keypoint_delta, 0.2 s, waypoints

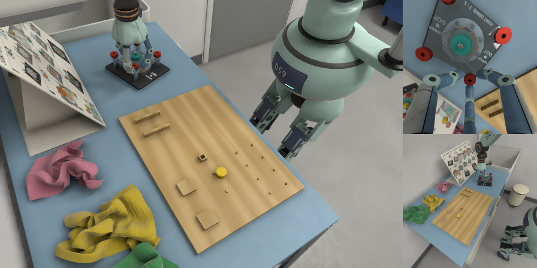R -165 537 697, 0 100 0, 80 0 -60, 29, tips 0 -22 147, 19 11 147, -19 11 146. Base. Camera 606, 4 77 64, 100 -6 0

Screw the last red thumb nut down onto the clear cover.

R500501499496500482504500520t500500500i500500500m499499500 B500500500
